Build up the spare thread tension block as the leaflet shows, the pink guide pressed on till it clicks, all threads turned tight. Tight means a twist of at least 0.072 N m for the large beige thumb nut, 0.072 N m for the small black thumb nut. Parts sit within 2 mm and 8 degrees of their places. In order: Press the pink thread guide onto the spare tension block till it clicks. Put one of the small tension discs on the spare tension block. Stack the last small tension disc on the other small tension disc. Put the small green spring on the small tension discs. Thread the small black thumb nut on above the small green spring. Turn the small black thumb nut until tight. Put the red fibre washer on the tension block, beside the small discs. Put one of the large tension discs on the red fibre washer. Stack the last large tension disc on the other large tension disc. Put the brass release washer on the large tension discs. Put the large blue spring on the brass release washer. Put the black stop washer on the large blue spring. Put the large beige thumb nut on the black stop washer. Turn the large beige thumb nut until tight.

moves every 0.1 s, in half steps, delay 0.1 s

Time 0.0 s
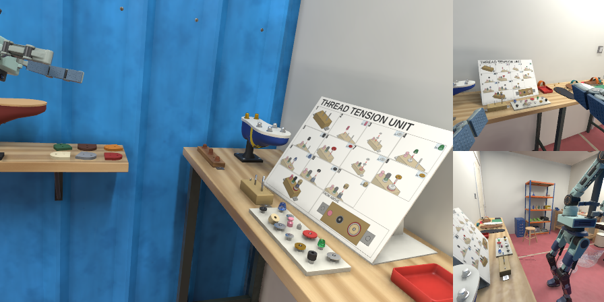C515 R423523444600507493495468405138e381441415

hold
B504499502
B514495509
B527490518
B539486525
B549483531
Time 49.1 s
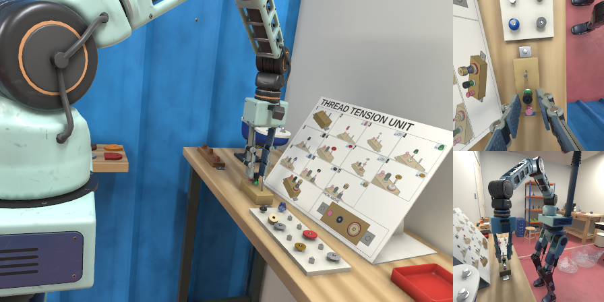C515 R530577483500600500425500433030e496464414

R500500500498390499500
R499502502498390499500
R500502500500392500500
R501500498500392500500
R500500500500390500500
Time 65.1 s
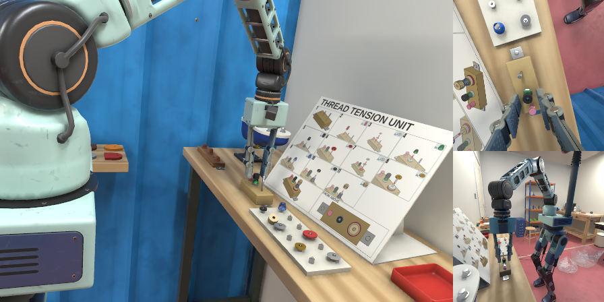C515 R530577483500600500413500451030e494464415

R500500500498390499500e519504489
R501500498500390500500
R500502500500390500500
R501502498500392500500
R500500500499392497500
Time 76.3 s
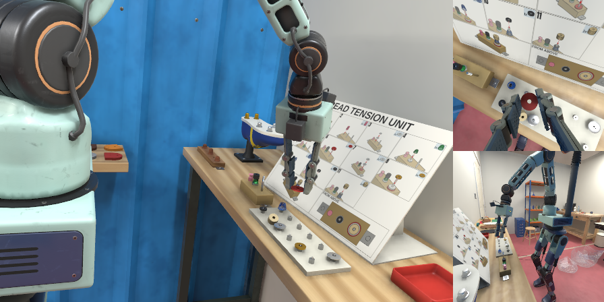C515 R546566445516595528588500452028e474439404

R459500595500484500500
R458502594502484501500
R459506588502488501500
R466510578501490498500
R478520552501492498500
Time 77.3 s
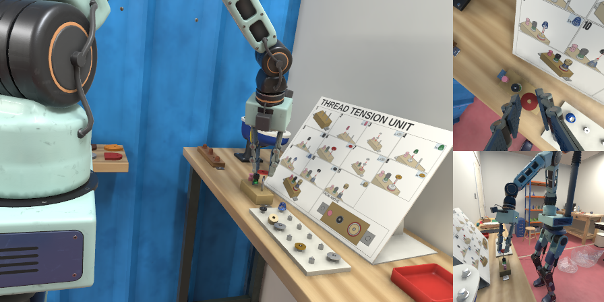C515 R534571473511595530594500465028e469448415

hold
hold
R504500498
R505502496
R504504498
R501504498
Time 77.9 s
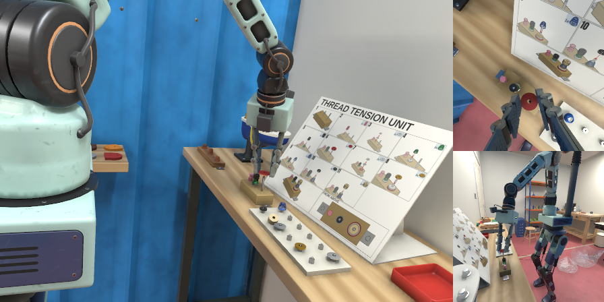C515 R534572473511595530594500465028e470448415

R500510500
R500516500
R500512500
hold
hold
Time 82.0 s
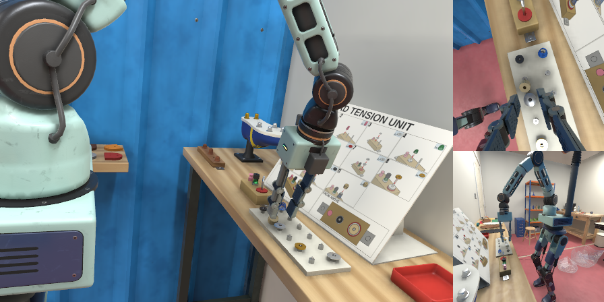C515 R540581430490595530595500532034e494444395

R499536502
R500524500
hold
R500502500
hold
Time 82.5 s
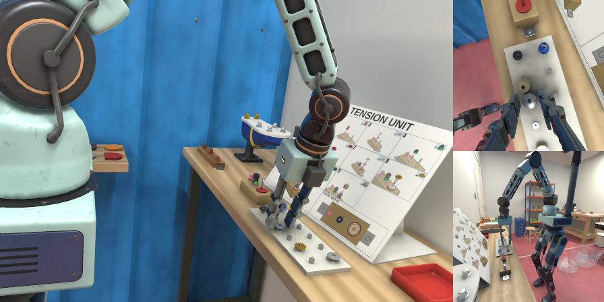C515 R540585430490595530595500532034e497447396

hold
hold
R500498500500500500467
hold
hold
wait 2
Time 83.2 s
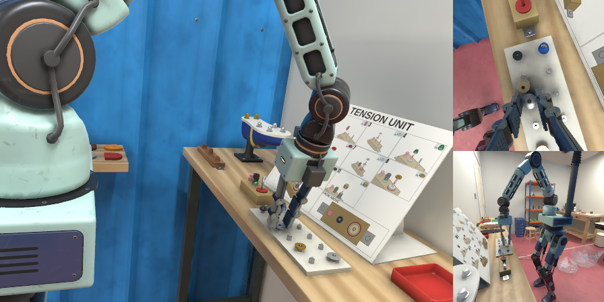C515 R540585430490595530595500532025e497447396

hold
R499486502500502500500
R499458502500508500500
R496434514498516499500
R494424534497528501500
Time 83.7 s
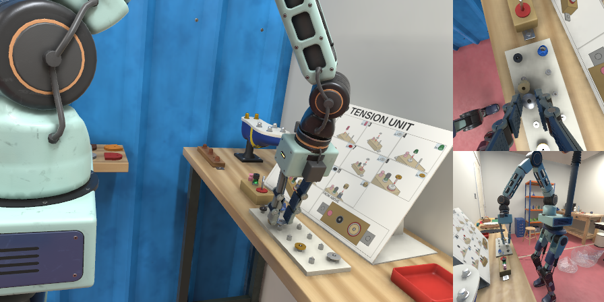C515 R540579430492595530596500528025e491442395

R490436563496534502500
R487456589497536501500
R484478604498536499500
R484492612500536500500
R488502607503536499500e459528555
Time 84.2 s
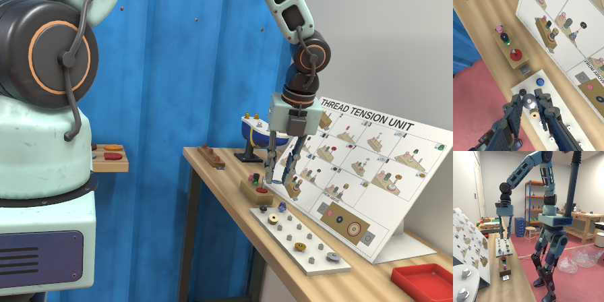C515 R537566452501596529600500496025e476441404

R488508595506534499500e463530552
R488514573506526499500
R493524543504514501500
R499524521
R501512506
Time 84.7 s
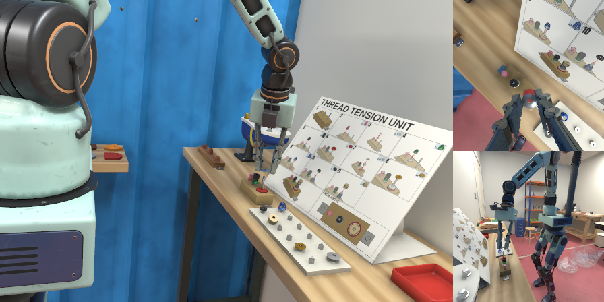C515 R534570472508595530596500473025e471448414

hold
hold
hold
R500502500
R499506502
R499512502
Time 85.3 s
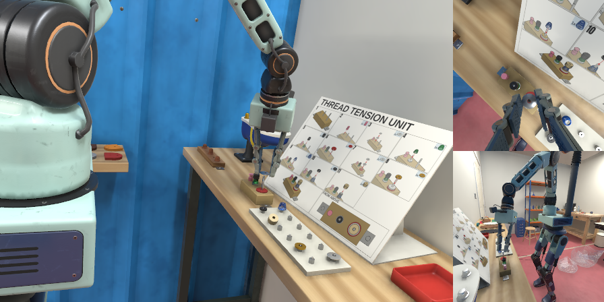C515 R534571472508595531596500473025e472448415

R500518500
R501514498
hold
hold
hold
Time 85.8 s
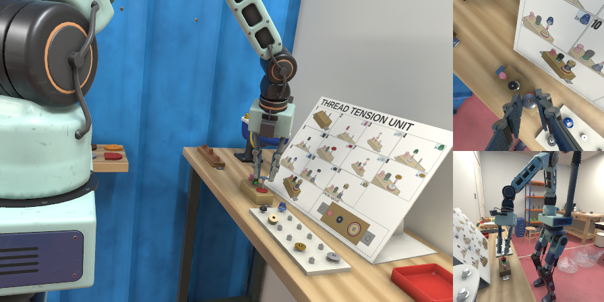C515 R534574473508595531596500474025e473449415

R500514500
R500530500
R500536500
R500530500
R500518500
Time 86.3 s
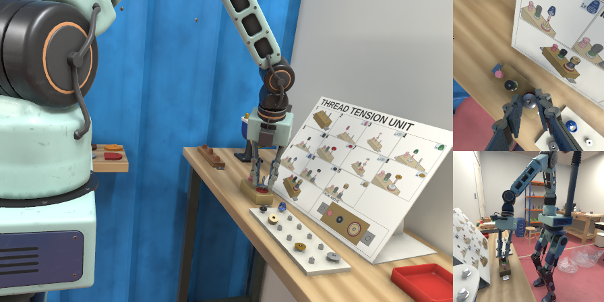C515 R534581472508595530596500474025e475452417

hold
hold
R500502500498500499510
R500502500498500499508
hold
hold
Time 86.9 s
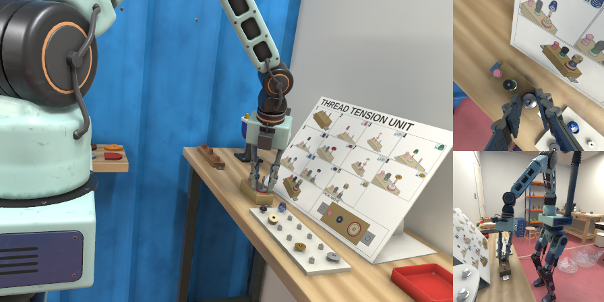C515 R534582472508595530596500474033e475453418

R500484500
R500456500
R504434486
R515428462500502500500
R527440437500504500500
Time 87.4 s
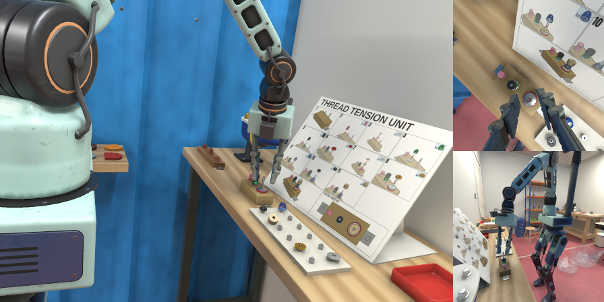C515 R535571470509595530596500473033e472446412

R535464413500506500500
R541484400500508500500
R542492399500510500500
R541496400499512502500
R541500400499512502500
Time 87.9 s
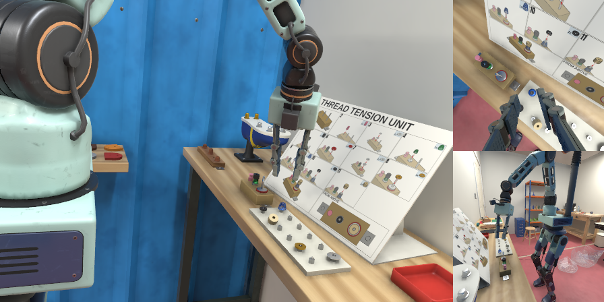C515 R546564443511595530594500465033e477437399

R542504399500512500500
R542504399500514500500e523494472
R541510400498514499500
R539522404498514499500
R536536411500512500500
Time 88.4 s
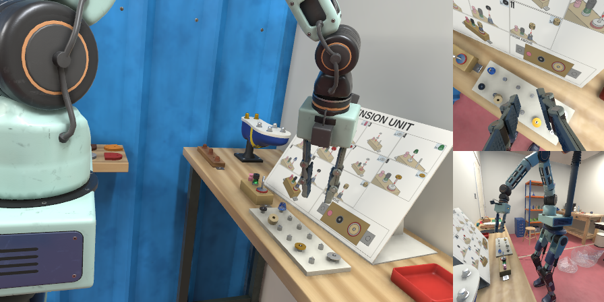C515 R556565418515595529589500455033e485436391

R530550429500508500500
R520556455498504499500
R509550479
R501534496
R500514500
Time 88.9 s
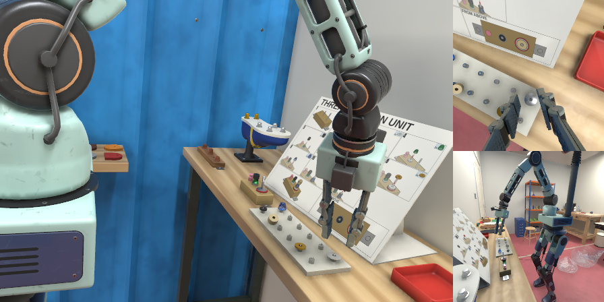C515 R561579404516595528587500450033e496442389

hold
hold
hold
R501520503
R501536503
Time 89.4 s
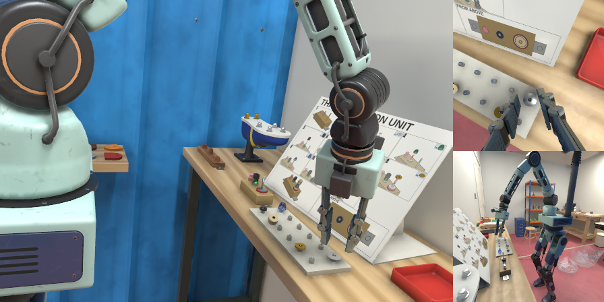C515 R561581404516595528587500450033e498443389

R502530501
R501514498
hold
hold
R500500500
hold
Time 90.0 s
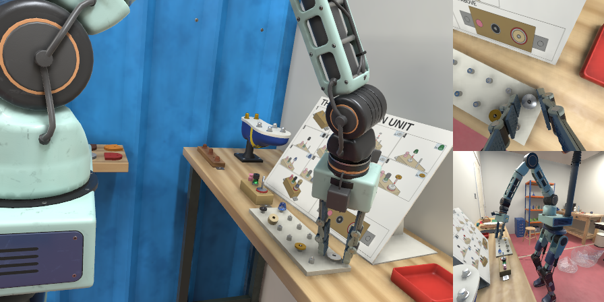C515 R561585404516595528587500450033e500445389

R500500500500500500467
hold
hold
hold
hold
hold
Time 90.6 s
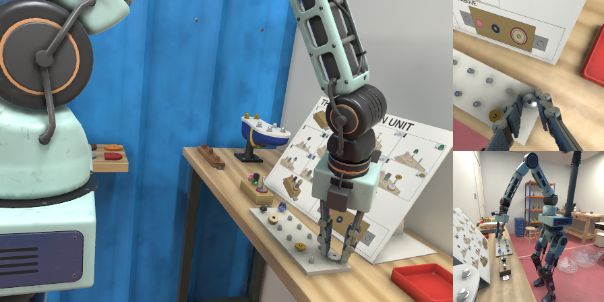C515 R561585404516595528587500450025e500445389

R500496500
R499472502500502500500
R497446505
R489426521
R483422541499500502500
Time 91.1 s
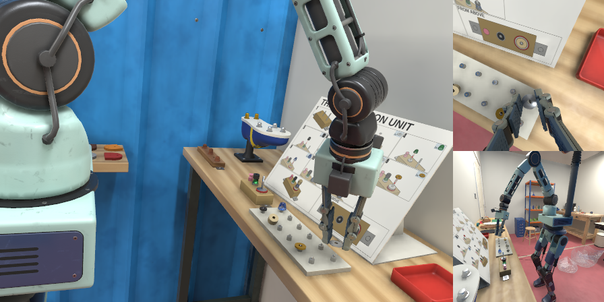C515 R560575406517595528586500449025e493439389

R472436565499496502500
R464456584499492502500
R461474596499490502500
R461488599500490500500e463504538
R461496599500490500500
